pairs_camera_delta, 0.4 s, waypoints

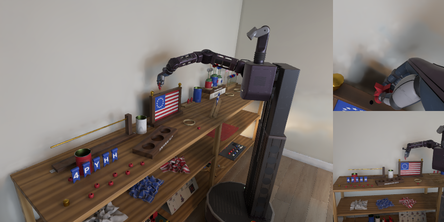R -48 -193 1568, -16 94 29, -65 -33 68, 6, tips 13 30 104, 18 48 106, 3 49 105, -10 45 102, -23 45 92. Base. Camera 701, 3 -93 -37

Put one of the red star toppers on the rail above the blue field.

position x=+0 y=+5 z=+2 rotation rx=-0.2 ry=-1.4 rz=+2.0 grip=-6 thumb thumb_x=+1 thumb_y=+5 thumb_z=-2 index index_x=-1 index_y=-4 index_z=-1 middle middle_x=+0 middle_y=-2 middle_z=+0 ring ring_x=+0 ring_y=-1 ring_z=+0 little little_x=+0 little_y=+0 little_z=+0 | base forward=+0 left=+0 turn_left=+0.0
